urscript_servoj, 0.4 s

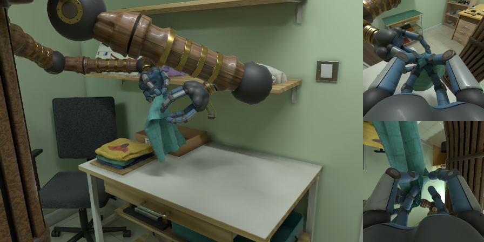R joints 51 66 -93 91 127 -88 -137, 546 -95 310, -58 66 -48, -76 -21 62, 43, tips 0 -32 179, 31 0 178, 0 31 178, -32 0 179. L joints 40 69 -93 91 -41 70 -136, 573 -46 371, -50 -80 -34, -76 22 61, 9, tips 0 18 175, 12 3 173, -2 -10 173, -10 1 172. Torso joints 451. Base. Camera -358 -874 617, 76 59 -28, 61 -79 -4
servoj([0.8816, 1.1512, -1.6291, 1.5922, 2.2198, -1.5322, -2.3924]) # right
rq_move(199) # right
set_thumb([0.000, -0.032, 0.179]) # right
set_index([0.031, 0.000, 0.178]) # right
set_middle([0.000, 0.031, 0.178]) # right
set_ring([-0.032, 0.000, 0.179]) # right
servoj([0.7041, 1.2021, -1.6312, 1.5892, -0.7186, 1.2297, -2.3748]) # left
rq_move(244) # left
set_thumb([0.000, 0.018, 0.175]) # left
set_index([0.012, 0.003, 0.173]) # left
set_middle([-0.002, -0.010, 0.173]) # left
set_ring([-0.010, 0.001, 0.172]) # left
set_torso([0.451])
set_base([0.000, 0.000, 0.0000])

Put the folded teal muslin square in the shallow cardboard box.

servoj([0.9283, 1.1011, -1.6229, 1.5950, 2.2468, -1.5070, -2.3759]) # right
rq_move(200) # right
set_thumb([0.000, -0.030, 0.178]) # right
set_index([0.029, 0.000, 0.178]) # right
set_middle([0.000, 0.030, 0.178]) # right
set_ring([-0.029, 0.000, 0.178]) # right
rq_move(255) # left
set_thumb([0.000, 0.014, 0.173]) # left
set_index([0.007, 0.000, 0.171]) # left
set_middle([0.000, -0.007, 0.171]) # left
set_ring([-0.007, 0.000, 0.171]) # left
